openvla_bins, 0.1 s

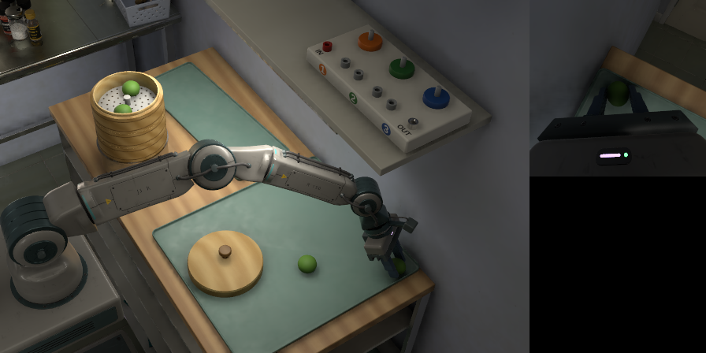R 312 210 1742, 41 74 53, -43 67 -61, 39. Base. Camera 1442, 2 -68 -74

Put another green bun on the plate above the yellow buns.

127 122 122 128 128 128 88 128 128 128
